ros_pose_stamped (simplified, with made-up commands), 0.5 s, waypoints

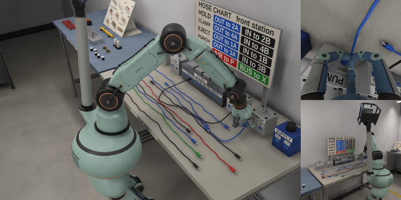R 518 -294 41, 36 0 -93, 1 100 1, 0, tips 0 -9 133, 7 4 132, -3 4 132. Base. Camera -384 -1134 1004, 36 75 -56, 88 -48 -7
pose: {position: {x: 0.5184, y: -0.2935, z: 0.0410}, orientation: {x: 0.007, y: 0.983, z: 0.003, w: 0.182}}
gripper: {position: 0.0000}
thumb: {thumb_x: 0.0000, thumb_y: -0.0094, thumb_z: 0.1333}
index: {index_x: 0.0067, index_y: 0.0041, index_z: 0.1321}
middle: {middle_x: -0.0032, middle_y: 0.0039, middle_z: 0.1324}
base: {forward: 0.0000, left: 0.0000, turn_left: 0.000}

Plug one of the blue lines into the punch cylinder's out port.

pose: {position: {x: 0.5240, y: -0.2942, z: 0.0400}, orientation: {x: 0.006, y: 0.983, z: 0.001, w: 0.184}}
gripper: {position: 0.0268}
thumb: {thumb_x: 0.0000, thumb_y: 0.0144, thumb_z: 0.1116}
index: {index_x: -0.0203, index_y: -0.0117, index_z: 0.1004}
middle: {middle_x: 0.0235, middle_y: -0.0140, middle_z: 0.0980}
base: {forward: 0.0001, left: 0.0000, turn_left: 0.000}
